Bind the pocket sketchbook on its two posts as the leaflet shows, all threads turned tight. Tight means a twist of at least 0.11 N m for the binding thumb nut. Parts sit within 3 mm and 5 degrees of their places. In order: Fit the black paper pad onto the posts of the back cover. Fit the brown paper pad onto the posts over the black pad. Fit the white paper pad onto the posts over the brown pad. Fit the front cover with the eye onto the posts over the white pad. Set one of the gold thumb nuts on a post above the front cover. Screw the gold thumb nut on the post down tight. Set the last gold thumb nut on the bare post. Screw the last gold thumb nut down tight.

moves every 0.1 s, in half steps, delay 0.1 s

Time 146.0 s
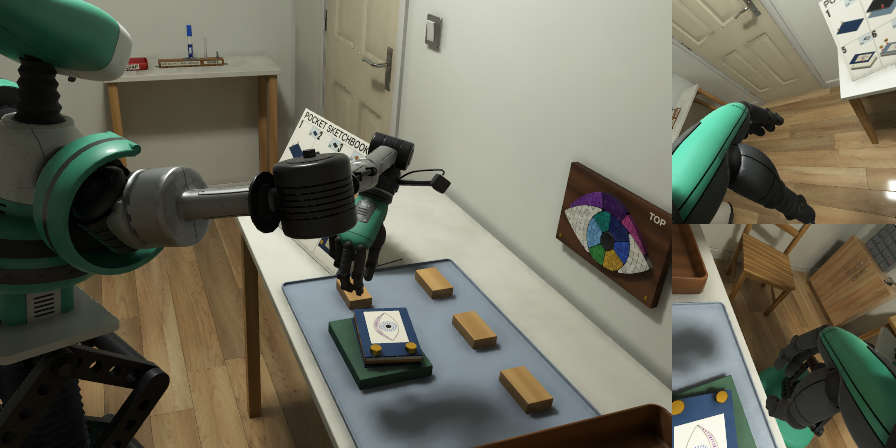C527 R515642480499600500449500414031t515524624i524570625m506570625r490540566l479539560e496579429 L361596627501600500431500427096t515512623i521394624m504394625r487393622l472396602e298609578

hold
hold
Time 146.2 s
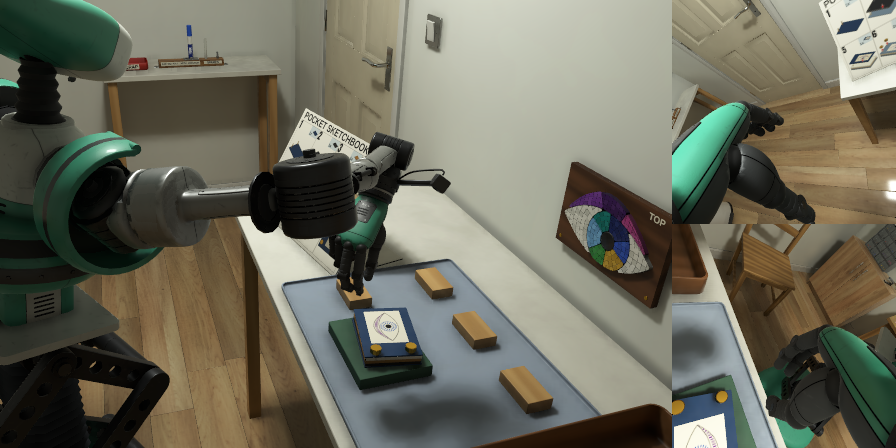C527 R515642480499600500449500414031t515524624i524570625m506570625r490540566l479539560e496579429 L361596627501600500431500427096t515512623i521394624m504394625r487393622l472396602e298609578

done
